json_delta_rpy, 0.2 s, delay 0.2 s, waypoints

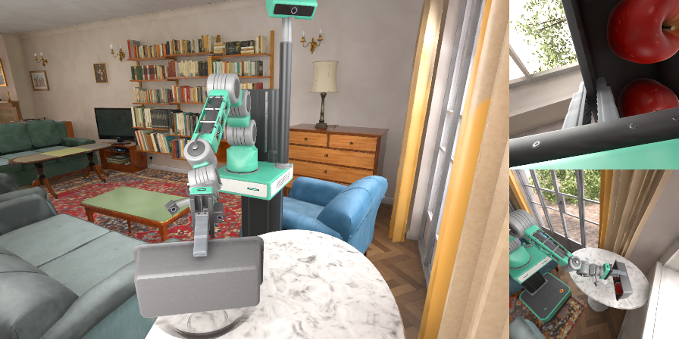R 773 286 1013, 82 52 -23, -19 -12 -97, 10. Camera 1129 562 1303, -87 -41 -28, -42 91 0

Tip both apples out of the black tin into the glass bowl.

{"arm": {"position": {"x": 0.4, "y": 0.8, "z": 3.8}, "rotation": {"roll": 4.9, "pitch": -7.0, "yaw": -0.3}, "grip": 0.00}}
